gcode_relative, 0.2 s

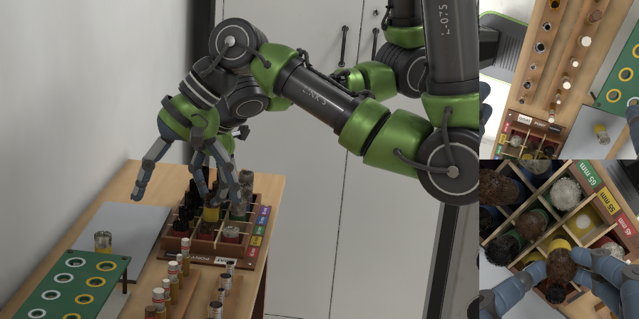R 367 -125 95, 0 0 -100, -81 59 0, 21, tips 0 -19 145, 12 19 146, -12 19 146. L 360 161 223, 0 0 -100, 96 26 0, 126, tips 0 75 145, 12 -74 147, -12 -74 147. Base. Camera 160 1187 675, 11 -93 -36, -99 -14 5

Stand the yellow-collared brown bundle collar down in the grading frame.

T1 G91 G1 X0.2 Y0.4 Z-14.0 A0.0 B0.0 C0.0 S6.6
